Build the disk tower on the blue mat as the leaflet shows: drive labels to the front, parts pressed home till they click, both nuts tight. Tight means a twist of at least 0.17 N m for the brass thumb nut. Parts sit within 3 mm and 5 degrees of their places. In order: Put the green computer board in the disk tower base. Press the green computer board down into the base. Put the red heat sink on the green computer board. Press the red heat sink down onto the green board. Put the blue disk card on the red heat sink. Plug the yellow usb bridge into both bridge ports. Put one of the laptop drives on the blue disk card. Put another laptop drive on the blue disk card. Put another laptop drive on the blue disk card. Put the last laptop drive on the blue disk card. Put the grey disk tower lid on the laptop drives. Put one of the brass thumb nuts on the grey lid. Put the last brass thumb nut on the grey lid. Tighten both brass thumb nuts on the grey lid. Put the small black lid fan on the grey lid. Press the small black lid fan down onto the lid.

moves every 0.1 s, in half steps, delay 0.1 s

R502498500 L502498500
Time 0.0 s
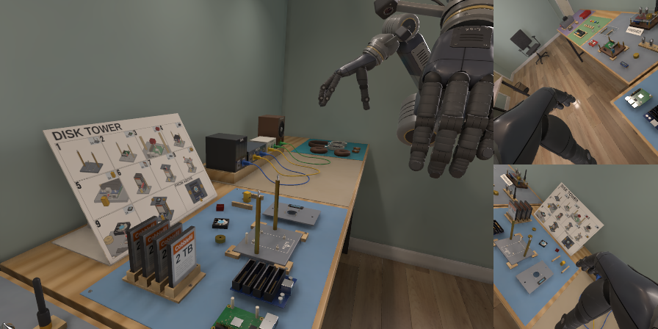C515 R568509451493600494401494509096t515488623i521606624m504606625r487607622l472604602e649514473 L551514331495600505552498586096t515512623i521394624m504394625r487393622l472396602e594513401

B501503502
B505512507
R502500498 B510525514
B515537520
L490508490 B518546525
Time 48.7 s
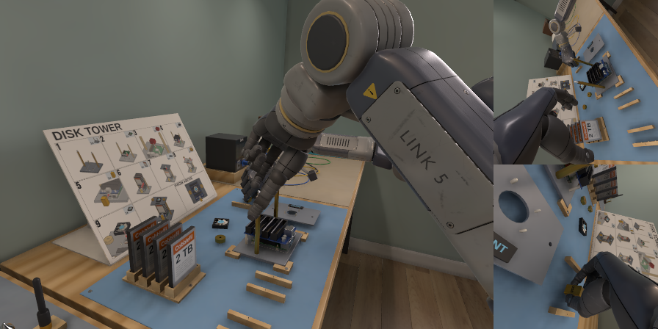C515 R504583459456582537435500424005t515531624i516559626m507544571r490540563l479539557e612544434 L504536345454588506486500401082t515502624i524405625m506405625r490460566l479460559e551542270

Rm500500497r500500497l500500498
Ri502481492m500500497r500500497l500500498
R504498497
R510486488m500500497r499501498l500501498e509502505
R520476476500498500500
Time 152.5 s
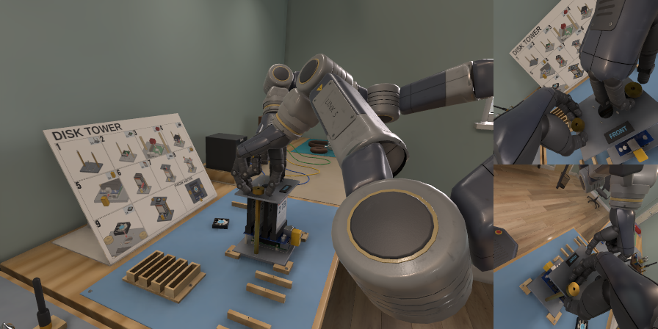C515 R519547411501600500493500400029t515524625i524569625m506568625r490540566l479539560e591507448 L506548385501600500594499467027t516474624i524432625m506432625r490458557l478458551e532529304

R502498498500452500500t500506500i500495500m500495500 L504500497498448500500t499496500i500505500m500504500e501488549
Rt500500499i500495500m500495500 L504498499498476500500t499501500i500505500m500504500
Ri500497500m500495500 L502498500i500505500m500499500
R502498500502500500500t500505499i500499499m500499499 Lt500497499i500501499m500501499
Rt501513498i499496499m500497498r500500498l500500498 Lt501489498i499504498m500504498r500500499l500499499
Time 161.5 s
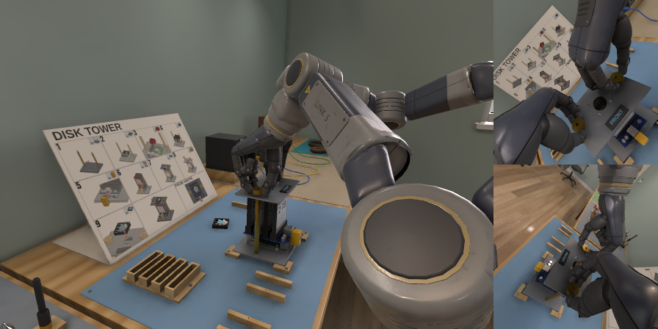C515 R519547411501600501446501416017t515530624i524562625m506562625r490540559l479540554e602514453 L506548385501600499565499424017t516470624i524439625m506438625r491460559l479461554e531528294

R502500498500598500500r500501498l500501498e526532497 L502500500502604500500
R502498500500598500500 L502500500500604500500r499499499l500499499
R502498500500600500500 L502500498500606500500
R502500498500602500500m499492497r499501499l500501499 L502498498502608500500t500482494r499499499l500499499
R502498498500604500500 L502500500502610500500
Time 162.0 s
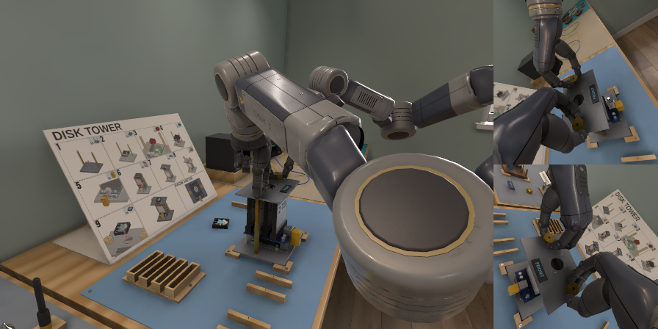C515 R519547411501600500400501493017t516530624i524562625m506562625r490541557l478541551e608521453 L506548385500600499473499404016t516470624i523439625m507439625r490459557l479459552e527521296

R502498500502602500500t502517495i499492497m500493497e432486463 L502500500502608500500t500485495i499508498m499507497
R500498500502586500500t501507498i499497499m500497499 L502498500500590500500t500494498i500503499m500503499
R500498500502564500500t500499500i500501500m501500500r501499500l500499500e449486466 L502498500500566500500t500501500i500499500m500499500r500501501l500501501
R502498500502520500500t500498500i500502500m500502500 L504498499500522500500t499502500i500498500m500498500
R502498500502476498500t501498500i500503500m500503500 L504498499498474502500t499503500i499497500m500497500e497510474
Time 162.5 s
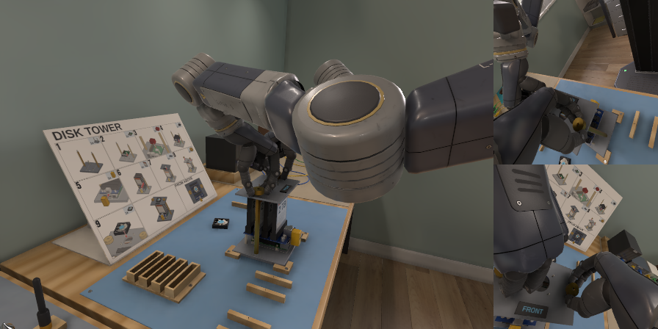C515 R519547411500600499427500568019t515529625i524563625m506563625r490542556l478541551e594520444 L506548385501600500409501458018t517471624i524437625m506438625r490459557l478459551e524508317

R504500499500438498500t501497500i500504500m500504500 L504500497498434502500t499503500i499497500m500496500
R502500500500412498500i500504500m500504500r500500503l500500503e561502544 L501500496498406500500t499503500i500496500m500495500r500500502l501500502
R504498499500400500500t500498500i500503500r500499504l501499503 L502500498500394500500m500496500r500499504
R502498500498396500500r499499507l501499506 L502500500500392502500t499501500i500497500r500500504l501501505e522548421
R502500500498398500500m500501500l500500504 L504500499500392500500r500500503l500500503
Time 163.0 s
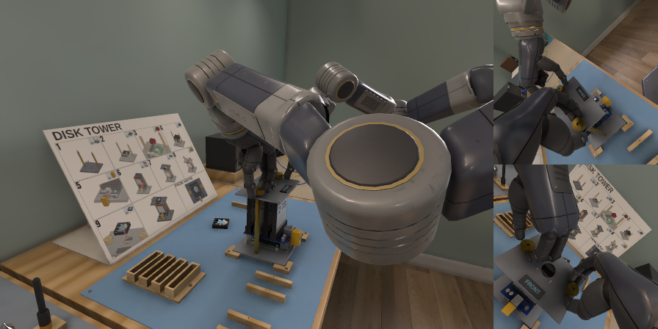C515 R519547411501600501401501516028t516525625i524568625m506568625r491541559l478540553e605520452 L506548385500600499451499413028t516475624i524433625m506432625r490459559l478460554e526518300

R500498502498402500500r500499503l500500502 L504500499500396500500r500500502l500500503
R500498500498402500500r500500502l500500502 L502500500500398500500r500500502l500500502e525544493
R500498500498402500500r500500502 L502500500500396500500r500500502
R500498500498400500500 L502500500500394500500t500499500r500500502
R502498500498398500500r500501502l501500501 L502500500500392500500r500500502l500500501
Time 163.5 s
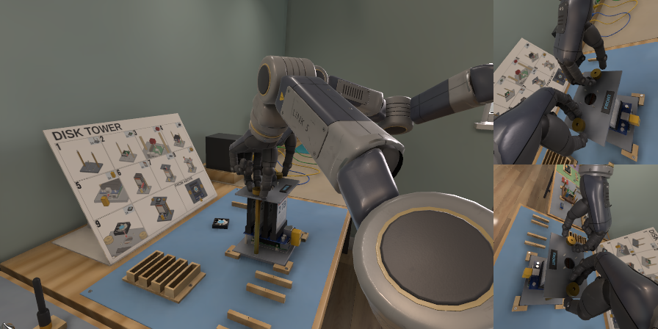C515 R519548411501600500428501430029t516525625i524569625m506569625r490540565l478540558e606517454 L507548385500600500545499411030t515476624i523431625m506431625r490460564l478460558e532529292

R502498498498398502500e424458463 L502500500498392500500
R502498498500398502500t499502500l500499501 L502500500498392500500t500499500i500501500m500501500l501501501e490480583
R502498500500410502500t499506500i500495500m500495500 L502498500498404500500t500495500i500505500m500505500
R502498498500432500500 L502498498498426500500
R502498500500458500500t500506500i500495500m500495500 L504500497498454500500t500495500i500505500m500505500e500486545
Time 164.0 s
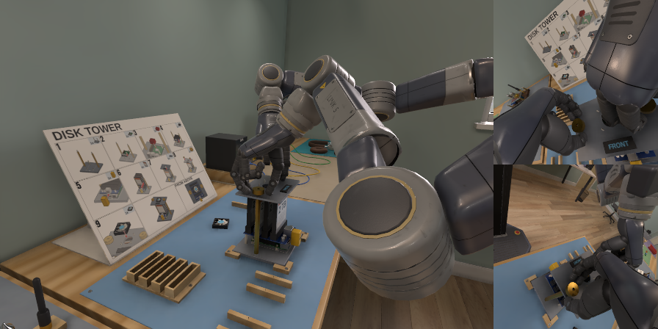C515 R519547411500600500519500402023t515528625i524566625m506566625r490541566l478539559e584505441 L506548385500600501600500494023t515473624i523434625m506434625r490460566l479461560e532528312

R504500499500482500500t500500499i500495500m500495500 Lt500501500i500505500m500505500
Rt500502499i500499500m500500501 L502498498498496500500t501501500i500505500m500501500
Rt501510498i499497499m500497499r500500499l501501499 Lt501497499i500501499m500501499
Rt502517495i499495498m500495497r500500497l501501497 Lt501489498i499503499m500504498r500500499l500500499
Rt502521494i499492497m500492496 Lt501485496i499506498m499507497r500500497l500500497
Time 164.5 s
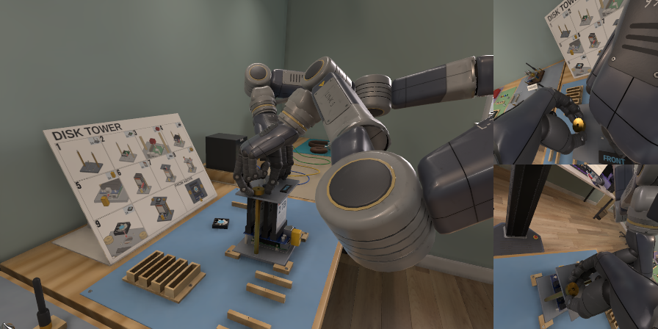C515 R519547411500600500531499405019t515529625i524563626m506563626r490541566l478539559e582503439 L506548385500600500600500508020t515473625i524438626m506437626r490460566l479461560e532526314

R504498497500506500500i499491497r500500497l501500497 L502500500500506500500l501500497
R504498497500524500500m499491496r500500497 L502500500500524500500i499507497m500507497r500500497
R504498497500546500500r500500497l500500498 L502498498500548500500t502486497i499507498r500500497l501499497
R502498498502572500500r500500497l500500498e561532548 L502498498500578498500t501485496i499507498m500507498
R502498498502592500500 L502500500500598498500r500500497l500500498
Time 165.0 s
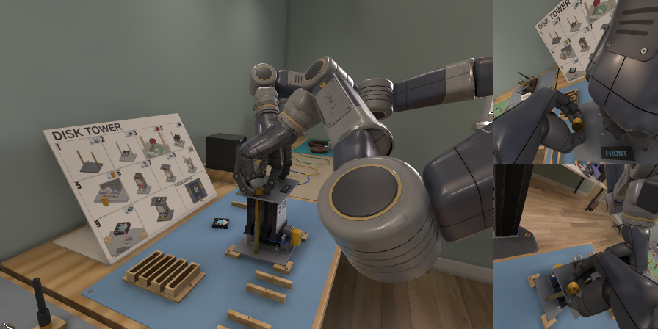C515 R519547411501600500514500401017t514531624i524562625m506563625r490540561l479540555e586507443 L506548385500600500599500489017t515470624i524439625m506438625r490460562l479461556e531527310

R502500498500600502500t503519494r500501497l500501498 L502500500502606500500t501484495r500499497l500500498e502504420
R502498498498602502500 L502500498502608500500t501482494i499508497m500508496l500500498
R502498498498600500500e562524528 L502500498502606500500t501481494i499509497m500509496r500499498l500499498
R502500498500596500500r499501498l500501498 L502500500502604500500t501482494r500499498
R502498498500596500500e524530498 L502498500502602500500i498509497l500499499
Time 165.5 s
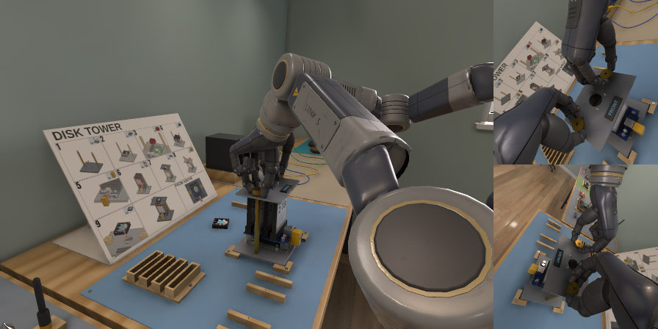C515 R519547411501600500430501428017t515531624i524563625m506563625r490541558l479541552e606516454 L507548385501600499547499412016t515470624i524439625m506438625r490459558l479460552e531527292

R502498498500598500500 L502498500502602500500r499499499l500499499
R500498498500600500500 L502500500502606500500
R500498498500600500500 L502498500502608500500
R500498500500602500500 L502498500500608500500
R500498500502600500500t502515495i498493498m500493497r500501499e434488463 L502498500500606500500t499485496i499507498m500506498r500499499
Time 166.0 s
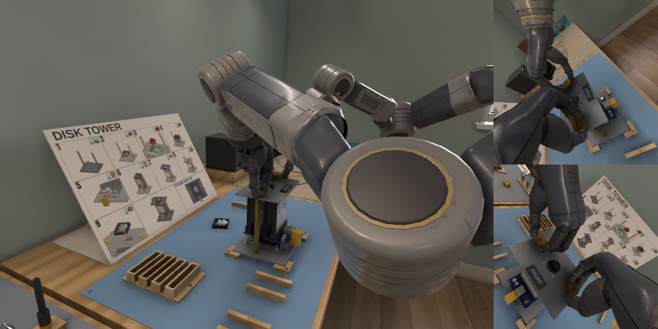C515 R519547411501600499401501511017t515531624i524563625m506563625r490542556l478541551e606521452 L506548385501600499454500411016t516470624i524438625m506438625r490458556l478459551e526519299

R500498500502584500500t501506498i499497499m500497499r500501500 L504498499502590500500t499494498i500503499m500502499r500499500
R502498500502560500500t500499500i500501500m500501500r500499500e452486470 L504498499502564500500t500501500i500499500m500499500r500501500
R502498500502516500500t500499500i501502500m500502500r500499500 L504498499500516500500t500502500i500498500m500498500r500501500
R502498500502472498500t501498500i501504500m500503500 L504498499498470502500t500503500i499497500m500497500e497512470
R504498499502436498500t501497500i500505500m500504500 L504500497496432503500t499503500i500496500m500496500
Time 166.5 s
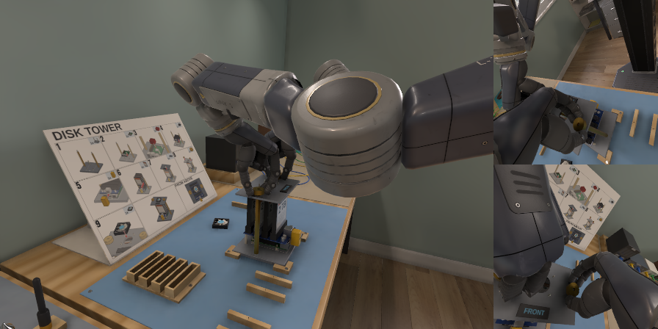C515 R519547411499600500424500565021t514528625i524564625m506564625r490542556l478541551e595519445 L506548385501600501410501456020t517472625i524436625m506437625r490458556l478459551e524508316

R504500499500412498500i500503500m500502500e558500540 L504500497498406500500t499503500i500496500m500496500r500501504l500501501
R502500500500400498500t500497500m500501500r500500502l500499501 L504500497500394500500m500497500l501502505
R502498500498398500500m500501500r500501504l501497503 L502500498500392500500t499501500m500498500r500501507l500501504
R502498502498400500500i499501500r500499504l501498505 L502500500500394500500l500501503e522536441
R502500502498402500500t501500500r500499503 L504500499500398500500r500500504l500500502
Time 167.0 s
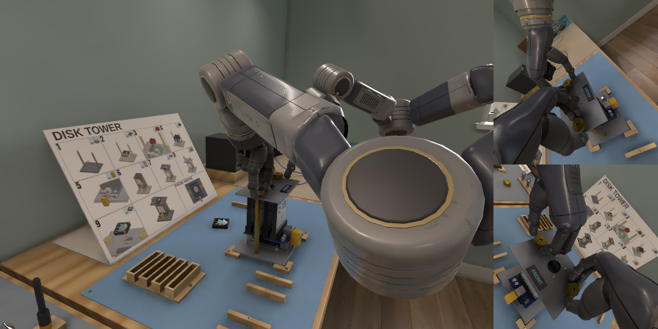C515 R519547411501600500400501493028t515525625i525568625m506567625r490542558l478540552e608519454 L506548385500600499473499404028t516475624i524432625m506432625r490460561l478460555e527521295

R500500500498404500500r500498504 L504500499500398500500r500500502
R500498500498404500500l500501503 L502500500500398500500r500500502l501500502
R502498500498402500500r500499503 L500500500500396500500
R502500500498400500500r500500502l500500503e434466473 L502500500500394500500l500500502
R502500498500400502500r500500502 L502500500498392500500l500500502
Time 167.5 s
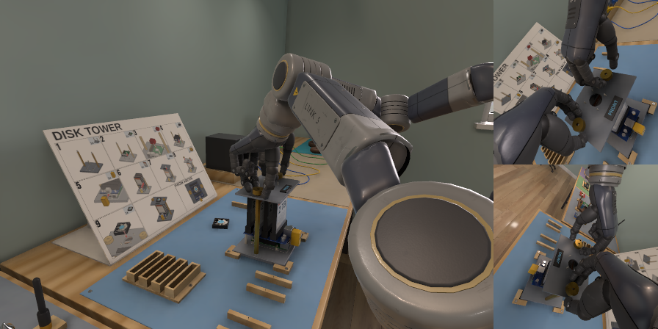C515 R519548411501600500453500412029t515524625i524569625m506568625r490539564l478540558e599513451 L506548385501600500571500429029t515476624i524432625m506431625r490460566l479461558e531527295

R502498498500400502500t500502500m501499501r500501502 L500500500498392500500t500498500i500501500m500501500e493486589
R502498498500414500500t500506500i500496501m501496501 L502498500498408500500t500494500i500505500m500505500
R502498500500434500500m500495500 L502498498498430500500
R504498499500462500500t500505500i500495500m500494500 L502498498498458500500t500495500i500505500m500505500
R504498497500486500500t499500500i500493500m500494500 Lt501500500i500505500m500505500
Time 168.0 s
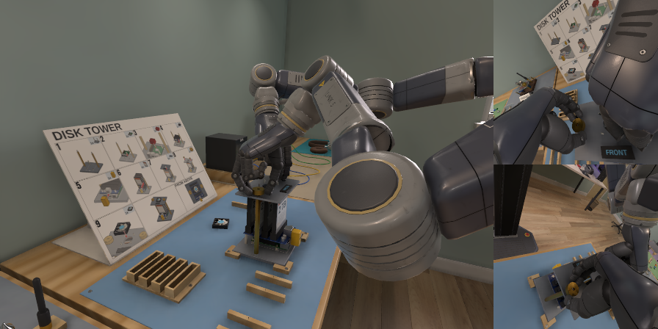C515 R519547411501600500524500403022t516528625i524566626m506565626r490540566l478539559e584505441 L506548385501600501600499499021t515472625i524435625m506435625r490460566l478461559e531525312

Ri500493500m500500499 Li500505500m500505500
Rt500504499i500498499m500498499 L504500499500500500500t501496499i499501499m500501499
Rt501512497i499497498m500495498r500500498l501500499 L504500499t501488497i499503499m500503498r500500499l500500499
Rt501515496i499496498m500494498r500500497l501500497 Lt501481495i498506498m500506497r500500497l501500497
R502498500500514500500t500513497r500500497 L502500500500516500500t502480494i498509497m499509496
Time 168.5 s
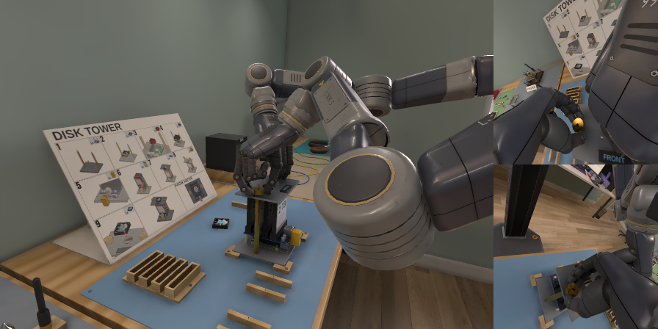C515 R519547411501600500530500405019t516528625i524562626m506563626r490540566l479539559e582504439 L506548385500600500600500506018t515471624i524438625m506437625r490460566l478461559e531525314

R502498500500536500500t500514496i499494498m499493497r500500497l501500497 L502500498500538500500m499510496r500500497l501499497
R502500500502562502500t501515496i499493498m499492497r500500497e550528544 L502500498500566500500i499510497r500500497l501500498e493502440
R502500500502584502500r500500497l500500498 L502500500500590500500l500500498
R502500500500596500500m500492497r500500497l500500498e578540549 L502500500500602500500t501481494r500500497l500500498
R502498500498600500500t503516496i498492498m500491497l500500498 L502500500500606500500
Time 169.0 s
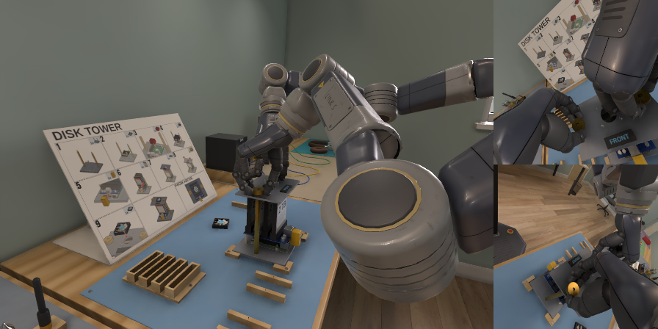C515 R519547411500600501487501401017t514530624i524562625m506562625r490540561l479539555e593510448 L506548385500600500592499461016t515470624i524439625m506438625r490460561l479460555e530526302

R502498500500598500500t503516495i498492497r500501497l500501498 L502500500502606500500t500481494r500499497l500499498
R502500500500596500500t503518494i498491497m500490496l500501498e551516523 L502500500502604500500
R502500498500596500500t503519494i498490497e534518510 L502500498500602500500
R502498500500596500500r499501499l500501499e515530491 L500500500500602500500i498509497m500508497r500499498l500499498
R502498500500596500500 L500500500502604500500
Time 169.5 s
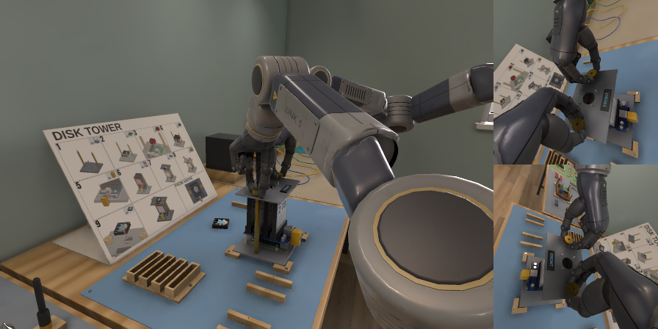C515 R519547411501600500414501450017t515530624i524562625m506562626r490541557l479540552e608517455 L506548385500600499519499402016t515470624i524439625m506438625r490459558l479459552e529524290

R502500500500598500500t504519494r500501499l500501499 L502500500502606500500
R502498500500600500500 L502500500500606500500t498481494r499498499
R500498500502602500500 L502500500500608500500
R500498502502590500500t503510498i499496499m500494498e438494460 L504498499500598500500t498490497i499506498m500503498r500499500
R502498502500570502500t501500500i500501500m500499500 L506498499500576500500t499500500i500501500m500499500r501501500
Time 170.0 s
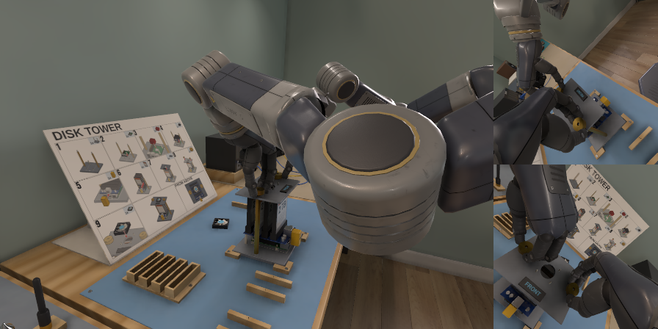C515 R519547411501600500408501538016t513531624i524561625m507563626r490542556l478542551e601521448 L506548385500600500429500429016t518470625i524437626m506439625r490457556l478458551e524513306

R502498502500536500500t501499500i500502500m500501500 L504498499498540500500t499502500i500499500m500498500
R502498500502496500500t501498500i500503500m500503500 L504498497498498500500t498503500i500498500m500497500r500501500
R502498498502468500500t501497500i500504500m500504500 L504500497498472500500t499503500i500497500m500496500e497510472
R502500498500454500500t501496500i500506500m500506500r500499502l500499502 L504500497498462500500t499504499i500496499m500495500r500501502l500501501
R502500498498434500500t501497500m500504500r500497503l500499503e545498535 L502498498500452500500t498503500r500501503l500501503
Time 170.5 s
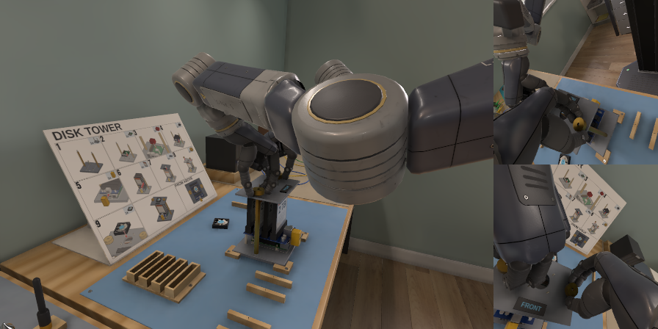C515 R519547411500600500417500556023t513527625i524565626m507566626r490542556l478542551e597521446 L506548385501600500415500448023t517473625i524434626m506436625r490458556l478458551e523509313

R502500500498410498500t501499500i499502500r500499506l501497504 L502500500500436500500t498501500i500498500r500501507l501503504
R504498499500400500500r500500504l501499505 L502498500500428500500m501499500l501501505
R502498500498400502500m499500500r500500503e536480530 L504498499500428502500
R502498500498404500500t501500500r500500502l500500503 L502498498500430500500r500500502l500501503
R500498500498406500500r500500502 L502500498500430500500r500500502l500500502e513520457
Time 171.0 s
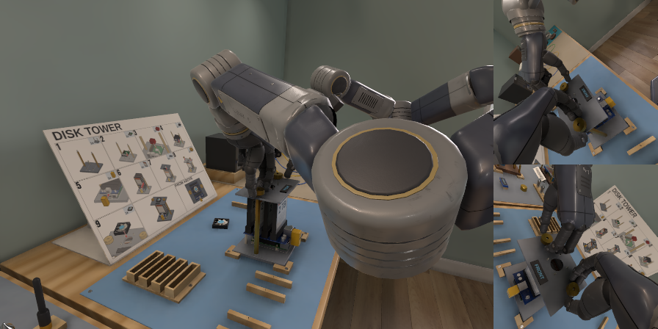C515 R519548411501600501402501480029t514524625i524569626m507569626r490540562l479539557e609519455 L506548385500600500457500410029t515475625i524431626m506432625r491460563l479461556e525518298

R500498500498406500500t501505500i500496500m500496500r500500503l500500502 L502500500500432500500t500496500i500504500m500502501r500500503l500500503
R500498500498420502500t500506500i500494500m500494500 L502498500500442500500t500494500i500506500m500504501
R502498498498438502500t500506500i500494500m500494500 L502498500500456500500i500506500m500505500
R504498497500464500500t500501500i500494500m500494500 L504498499500474500500t500499500i500506500m500506500
R502498498500486500500i500499499m500494499 L504500499i500506500m500506500
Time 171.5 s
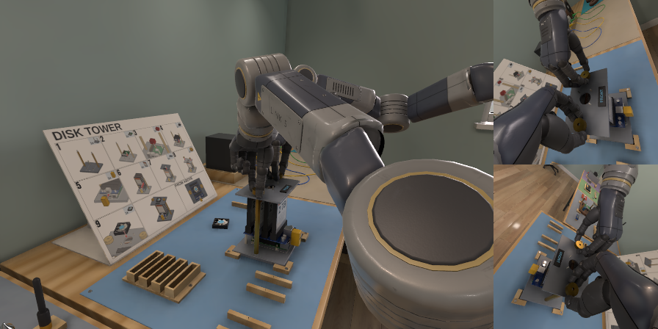C515 R519547411500600500444500417020t515528625i524564626m506564626r490540566l479539559e603515453 L506548385500600500512500401021t515472625i524436626m507435626r491460566l479461560e528522289

Rt500505499i500498499m500498499 Li500501500m500506500
Rt500514496i499495498m500496497r500501498l500500499 Lt501491498i499504498m500502498r500500499l500500499
Rt501520494i499492498m500494497r500500497l501500497 Lt501483495i498507497m499505497r500500497l500500497
Rt502526491i498488496m500489495 Lt503472490i498513495m499510494l501500497
Rt502527490i498486496m500487495r500500497l501500497 Lt503473490m499511495r500500497
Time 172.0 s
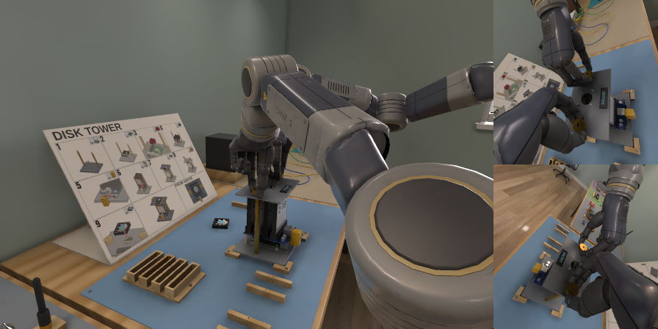C515 R519547411501600500449500414017t515530625i524562625m506562625r490540564l479539558e602515452 L506548385500600500516500401017t515471625i524439625m506439625r491460565l478461559e529523289

Rt503528489i498486495m499487494r500500497 Lt503473490i498514495m500512495r499500497l501499498
R502498500500502500500t503529489l500500498 L502498500500502500500t503473490l500500498
R504498499500512500500t503530488i497487495m499487494r499500497l500500498 L502498500500514500500t503472490i497514495r500500497l500500498
R502498500500526500500t503531487i496486495l500500498e516500509 L502498500500530500500t503470488i497515494m499513494l500500498
R502498500500532500500t504532486m500486493r500501497l500501498 L502498500500538500500t503468487i496517494m499514493r500499497l500499498
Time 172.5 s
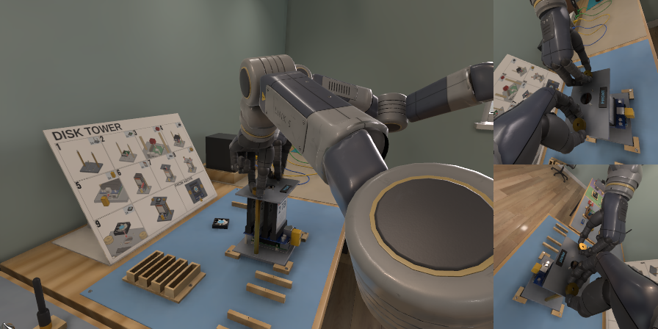C515 R519547411501600499446500416015t515530625i525561625m505561625r490540560l479540554e602515453 L506548385500600500512500401016t515470624i525439625m507439625r490460561l479461555e529522289

R502498500502532502500t505533486i497485494l500501498 L502498500500538500500t503467486l500499498
R502498500502534502500i498484494m500485493 L502498500502538500500i496517493m499514493r500499498l500499498
R502498500500534500500t505533485i497483493m499484492r499501499l500501499 L504498499502538500500t502464484i497520492m499515492r500499498l500499498
R502498500500532500500t505534485l500501499 L504498499500538500500
R502498498500532500500t506536483i496483493m499483491r500501499 L502498500500538500500r499499499l500499499e488478524
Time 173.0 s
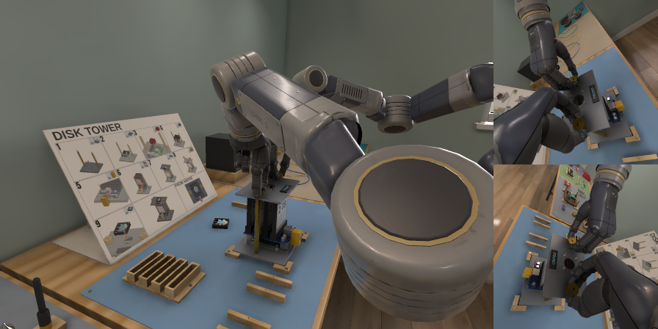C515 R519547411500600500423500437015t514531624i524561625m506561625r490541557l478541552e607516455 L506548385501600500477500403015t517470624i523438626m506440625r490459557l478459552e527520293

R502498500500526500500r500502499 L504498499500540500500i497519492r499499499
R500498500500518500500 L504498497500538502500
R502498500500514500500 L504498497500530500500
R502498500500514500500e501494504 L502498498500520500500
R502498500502514500500 L502498498500514500500
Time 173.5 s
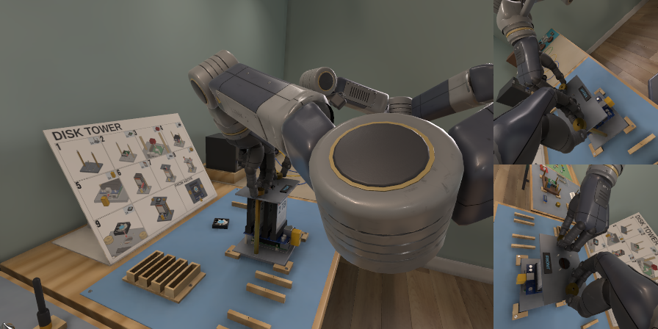C515 R519547411500600499410500456016t515531624i523561625m506561625r490543556l478542551e609517456 L506548385501600500445500417015t517470624i525439626m507440625r490458556l478458551e524515301

R502498500502514502500 L504498497500514500500
R502498500500514500500 L504498497500514500500
R502498500500514500500 L504498497500514500500
L502498498500514500500
R502498500500504500500 L504498497500514500500
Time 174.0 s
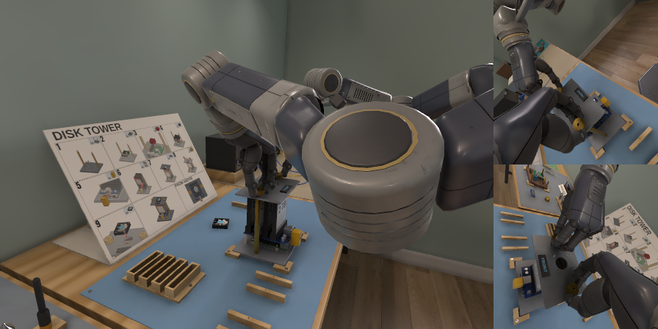C515 R519547411500600500406500467016t515531624i523561625m507561625r490543556l478542551e610517456 L506548385501600500435500424015t517470624i525439626m507440625r489458556l478458551e524514303

hold
hold
L504498497500508500500t500464483m498514493r500499500
L504498497500516500500
L502498498500518500500
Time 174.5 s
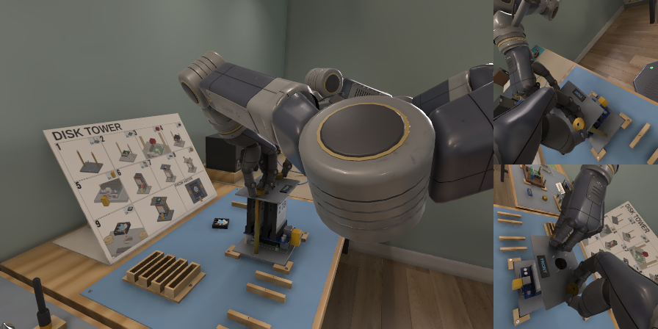C515 R519547411500600499405500468016t515531624i523561625m507561625r490543556l478542551e610517456 L506548385501600500429501429015t517470624i525439626m506440625r490457556l478458551e524513306

L502498500500518502500
L502498502500518502500t500466484m501516492
L502498502500518500500
L502498500500518500500
L502498500500518500500
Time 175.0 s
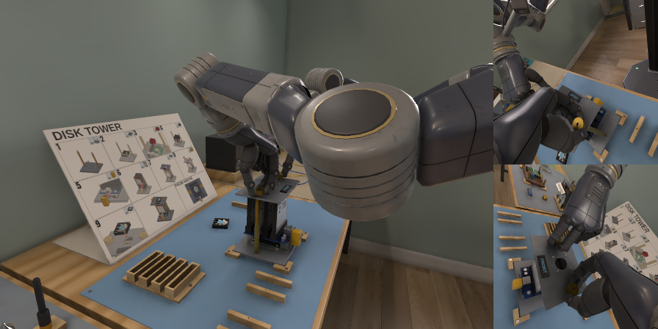C515 R519547411500600500405500468016t515531624i523561625m507561625r490543556l478542551e610517456 L506548385501600500419501442014t518469624i525439625m505440625r490457556l478458551e523510310

L504498499500518500500t497466485i495519492m500515493
L504498497500518500500
L504498497500518502500t495466484
L504498497500518502500
L504498497500518500500
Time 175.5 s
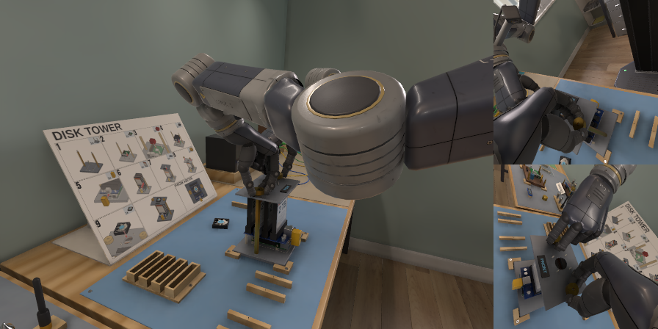C515 R519547411500600499405500468016t515531624i523561625m507561625r490543556l478542551e610517456 L506548385500600500410501456014t519469624i524438626m505441625r490457556l478458551e523508315

L504498497498516500500t499467485i496522491e500480522
L504498497498510500500
L503498495500504500500
hold
hold
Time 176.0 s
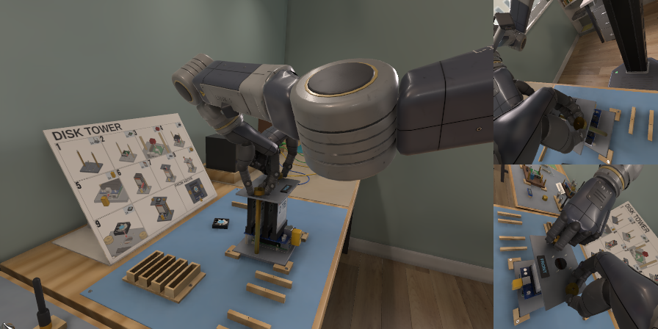C515 R519547411500600499405500468016t515531624i523561625m507561625r490543556l478542551e610517456 L506548385500600500406500465014t515468624i524437626m505442624r490457556l478458551e523505319

Rt503519494i499491497m499491497 Lt498482494i498512496m501506497
Rt500499500i500499500m500499500 Lt500501500i500501500m500501500
Rt500499500i500501500m500501500 Lt500501500i500499500m500499500
Rt500498500i499503500m500503500 Lt500502500i499497500m500497500
Rt500498500i499504500m500504500 Lt499503500i499497500m500496500
Rt500497500 Li500497500
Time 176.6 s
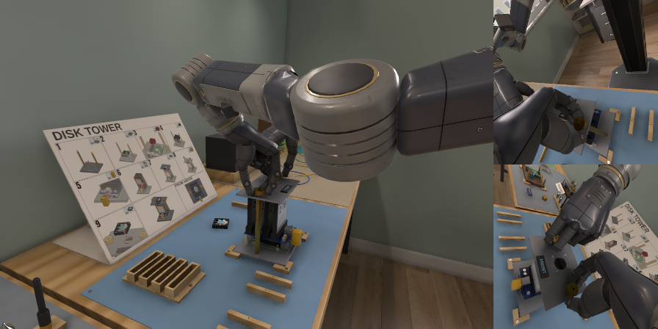C515 R519547411500600500405500468022t515528625i523565626m506564626r490543556l478542551e610517456 L506548385501600500406501466020t515472624i524434626m505438625r490457556l478458551e523505319

Lm500498500
Rt500499500i501500500r500499504l500499501 Lm500499499
Rt500501500l501498505
Rr500498507l500499504 Lm500499500r500501502l500501502
R502498498r500500504l500499503 Li499501500m501498501r500503504
Rr500500503l500500502 Lt500499500i499501499r501503504l501502505
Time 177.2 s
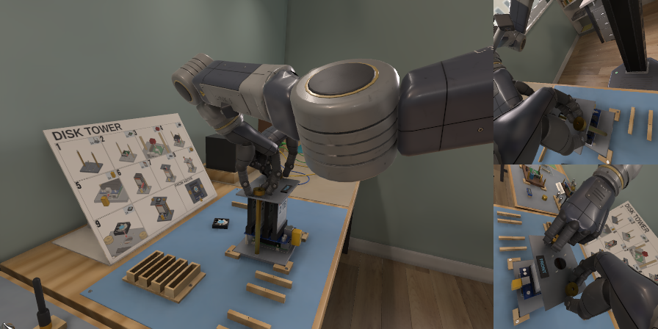C515 R519547411500600500405500468025t515526625i524566626m506566626r490541562l478540555e609517456 L506548385500600500406500466024t515474624i525432626m505436624r490458557l478459552e523505318

Rr500500502 Lr500501505l501501503
Rt500498500i500502500m500502500l501500502 L502498500t500502500i500498499m501497500r500500504l501502504
R502496498r500500502 L502496500i500498500r500500504
Rr500499501l500500502 Lt500502500r500500502l501501503
R502496498r500499501 L506496497r500500502
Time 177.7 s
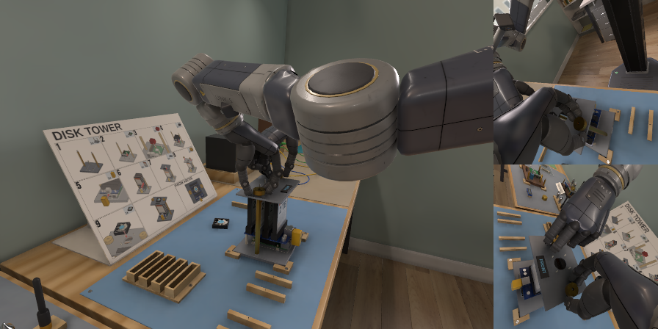C515 R519547411500600500405500468028t515525625i524568626m506568626r490541565l479540558e609517456 L506547385500600500406500466027t515475624i524432625m506432625r490460564l479461557e523505319

R502496500500496500500r500499501 L508496497500494500500
R502496500500488500500 L506498497500478500500r500500501
R502498500500478500500l501499501 L502498498500456500500l500500501
R502500498500464500500 L501500496500432500500
R502500498500456500500 L501500496500414500500e506544418
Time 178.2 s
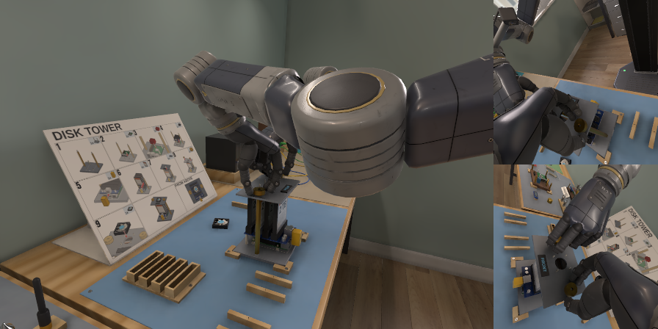C515 R519547412501600499408500460029t515525625i524568626m506568626r490540566l478539559e609516456 L507547385500600500413500450028t515475624i524431625m506432625r490460566l479461559e523508313

R502498498500454500500 L502498498500408500500
R504498497500452502500 L504498497500408500500
R504500499500452502500 L504498499500408500500
R502498500500456500500e472486493 L504498501500412500500e514520455
R502498500500464500500 L504498501500430500500
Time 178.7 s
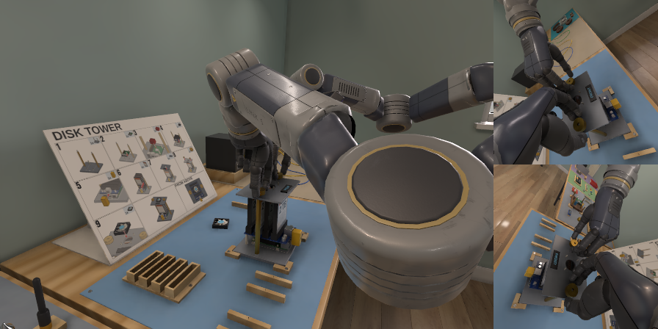C515 R519547411500600500437500422029t515525625i524568626m506568626r490540566l479539560e604514454 L507547385500600499488499401028t515475624i524431625m506432625r490460566l479461560e527520290

R502500500500476500500 L502500500502452500500
R502504500500488500500 L502502500502476500500
R502504500 L504504499
R502502500
hold
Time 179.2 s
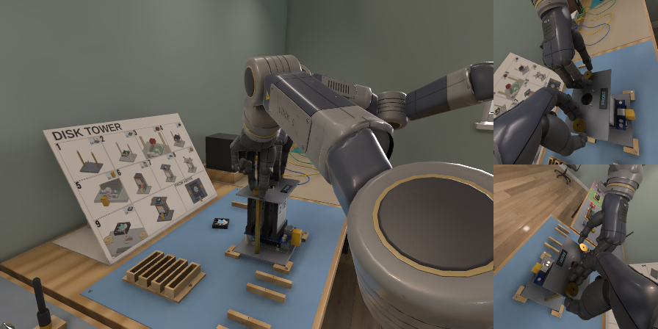C515 R519547411500600500450500413029t515525625i524568626m506568626r490540566l479539560e602514453 L507548385500600500518500402028t515475624i524431625m506432625r490460566l479461560e529522288

Rt500503500i500497500m500497500 Lt500498500i500501500m500501500
Rt500506500i500494500m500494500 Lt500495500i500505500m500504500
Rt500506500i500494500 Lm500504500
Rt500506500i500493500m500494500 Lt500495500i500505500m500504500
Rt500502499i500498499m500498499 Lt500501500i500505500m500504500
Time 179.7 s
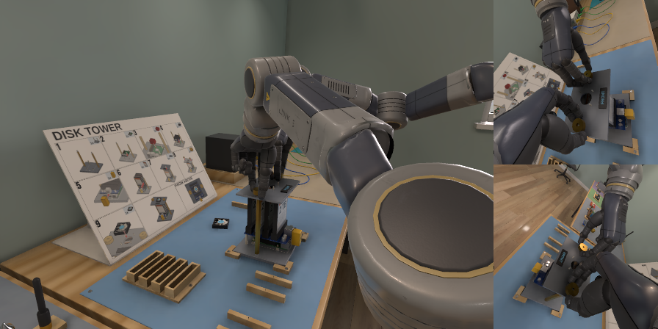C515 R519547411500600500450500414020t515529625i524563626m506564626r490540566l479539560e602514453 L507548385500600500518500402021t515472625i524436625m506435625r490460566l479461560e529522288

Rt501510497i499495498m500495498r500500499l500501499 Li500505500m500505500
Rt502517494i499492497m500493496r500500497l500500497 Lt500494498i499502499m500501499
Rt502520494i498490497m499491496l501500497 Lt501486496i499503498m500503498r500500498l500499498
Rr500500497l501500497 Lt502479494i499506497m500506497r500500497l501500497
Rr500500497l501501497 Lt502480494i499508498m499507497r500500497l501500497
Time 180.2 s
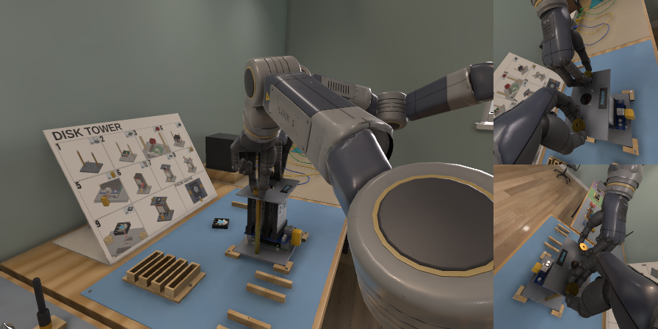C515 R519547411500600500450500414017t515530624i524562626m506562625r490540564l479539557e602514453 L507548385500600500518500402018t515471624i524438625m506437625r490460565l479461559e529522288

Rr500500497 Lr500500497l501500497
Rr500500497l500500498 Lm500508497r500500497
Rr500500497l500500498 Lr500500497l500500498
Rt501520493m500491496l500500498 Lt501481494i498508497m500508497r500500497l500500498
Rt503530488i498484494m500486494r500501498l500501498 Lt502471488i498513495m499513494l500499498
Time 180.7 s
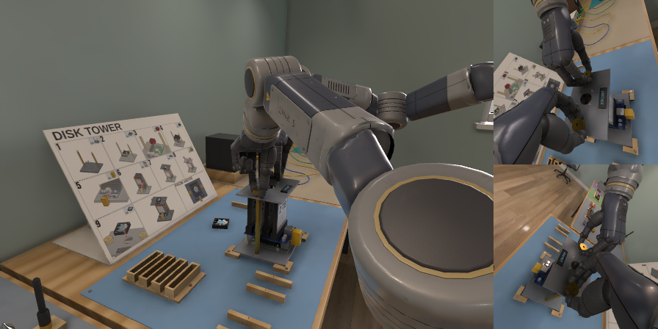C515 R519547411500600500450500414017t515530624i523562626m505562625r490540559l479540553e602514453 L507548385500600500518500402017t515470624i524438625m506437625r490460560l479461554e529522288

Rt504535484i497482493m500484492 Lt503465484i497516493m499516492r500499498l500499498
Rt504536484i497481493m500483492l500501499 Lm499515493
Rr499501499l500501499 L500498500m499516493r500499498l500499499
Ll500499499
Lr499499499
Rr500501499
